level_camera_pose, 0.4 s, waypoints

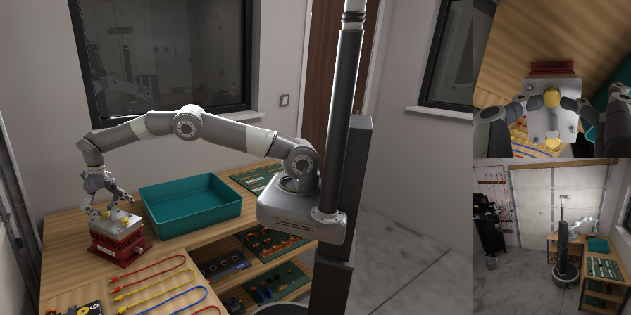R -533 589 945, 0 100 -1, 53 1 85, 27, tips 0 -27 158, 30 110 169, 0 24 160, -30 112 167. Base. Camera 753, 0 35 94, 100 0 0
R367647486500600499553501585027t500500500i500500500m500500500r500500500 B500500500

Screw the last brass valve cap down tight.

R367648486500600500582500557024t500499500i500499501m500501500r500501499
